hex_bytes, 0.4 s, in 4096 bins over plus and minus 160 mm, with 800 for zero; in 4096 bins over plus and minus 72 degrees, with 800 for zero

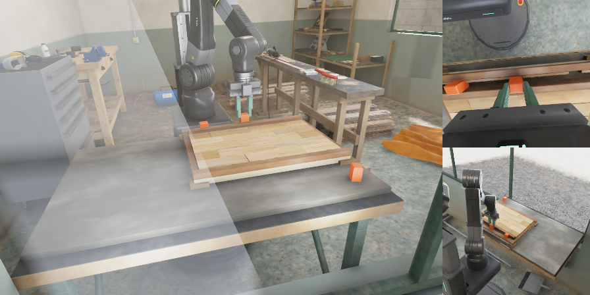R 66 340 981, 0 100 0, 98 0 21, 29. Base. Camera 1226, -2 43 90, 100 5 0

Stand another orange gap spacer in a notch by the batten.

7F57FF8A4800800800FF1800800800
